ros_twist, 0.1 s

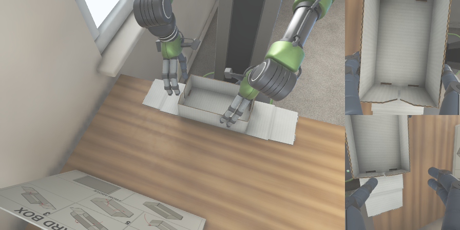R 430 -114 123, 38 26 -89, 92 3 40, 93, tips 0 -55 145, 12 54 147, -12 54 146. L 410 54 56, 2 -37 -93, -100 1 -3, 126, tips 0 78 143, 12 -75 145, -12 -78 144. Base. Camera 871 96 704, -47 -27 -84, -36 93 -10

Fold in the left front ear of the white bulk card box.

right_twist: {linear: {x: -0.101, y: -0.130, z: -0.028}, angular: {x: -0.18, y: -0.14, z: 0.10}}
right_gripper: {position: 0.093}
right_thumb: {thumb_x: 0.000, thumb_y: 0.000, thumb_z: 0.000}
right_index: {index_x: 0.000, index_y: 0.000, index_z: 0.000}
right_middle: {middle_x: 0.000, middle_y: 0.000, middle_z: 0.000}
left_twist: {linear: {x: -0.034, y: 0.002, z: 0.004}, angular: {x: 0.00, y: 0.00, z: 0.00}}
left_gripper: {position: 0.122}
left_thumb: {thumb_x: 0.000, thumb_y: -0.011, thumb_z: 0.011}
left_index: {index_x: 0.000, index_y: 0.000, index_z: 0.000}
left_middle: {middle_x: 0.000, middle_y: 0.000, middle_z: 0.000}
cmd_vel: {linear: {x: 0.000, y: 0.000}, angular: {z: 0.00}}
